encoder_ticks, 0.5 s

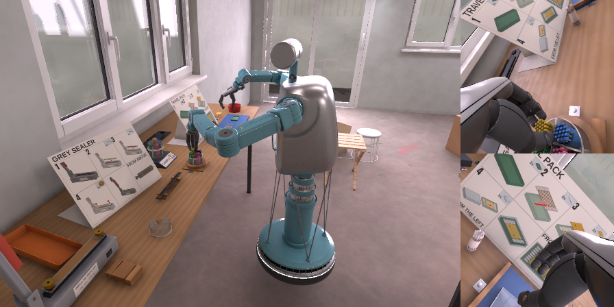R joints 93 75 -75 121 -114 70 -135, 511 -322 163, 0 0 -100, 100 8 0, 40, tips 15 19 124, 21 74 125, 5 74 125. L joints 81 48 -71 101 74 -63 6, 555 175 88, -3 5 -100, -71 70 6, 19, tips 15 -28 124, 21 -62 125, 4 -62 125. Torso joints 234. Base. Camera 8 1497 741, 23 -87 -43, -97 -26 -1
3102,2897,1194,3423,754,2839,510,40,15,19,124,21,74,125,5,74,125,2970,2593,1239,3201,2884,1334,2120,19,15,-28,124,21,-62,125,4,-62,125,234,0,0,2048

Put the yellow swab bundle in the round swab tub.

3102,2897,1194,3423,754,2839,510,40,15,20,124,21,74,125,5,74,125,2966,2592,1238,3199,2880,1339,2119,3,16,-36,122,21,-59,124,4,-58,124,234,0,0,2048
